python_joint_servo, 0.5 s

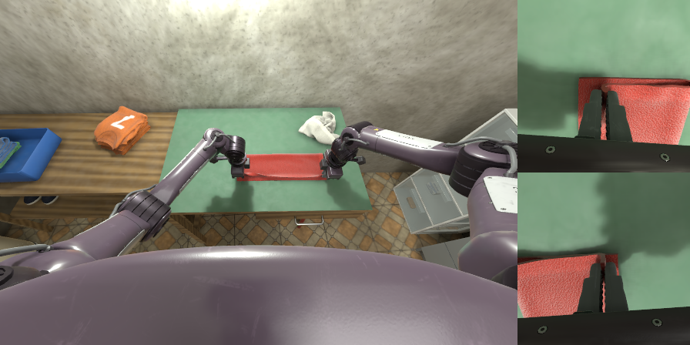R joints 66 41 -102 69 -53 -10 27, 530 -287 31, 10 0 -99, -99 0 -10, 3. L joints 34 9 -39 58 -61 -63 1, 537 79 31, 11 1 -99, 99 0 11, 5. Torso joints 825. Base. Head 0 60. Camera 123 -2 759, 50 0 -87, 0 -100 0
right.servo_j([1.160, 0.720, -1.780, 1.205, -0.918, -0.171, 0.470])
right.gripper.move(0.003)
left.servo_j([0.600, 0.163, -0.679, 1.018, -1.063, -1.094, 0.012])
left.gripper.move(0.005)
torso.move(0.825)
base.move(0.000, 0.000, 0.000)
head.move(-0.001, 1.048)

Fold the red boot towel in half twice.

right.servo_j([1.155, 0.748, -1.777, 1.251, -0.915, -0.187, 0.480])
right.gripper.move(0.030)
left.servo_j([0.557, 0.182, -0.666, 1.088, -1.096, -1.110, 0.050])
left.gripper.move(0.030)
head.move(0.000, 1.047)
